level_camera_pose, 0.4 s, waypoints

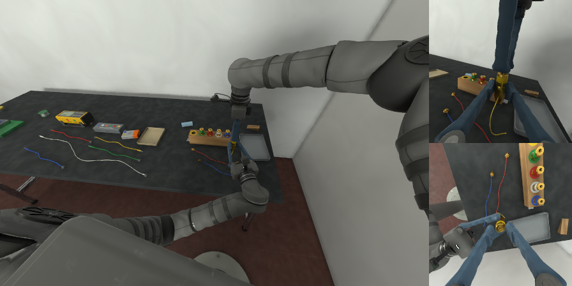R 88 421 457, 0 100 0, 13 0 99, 28. L 90 480 450, -19 0 98, 98 0 19, 24. Camera 628, 0 72 70, 100 0 0
R522605364500600500513500599028 L523620363481500598598500519024

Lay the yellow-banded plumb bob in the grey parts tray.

R541598356500600500456500590028 L530624370496511599595471507000
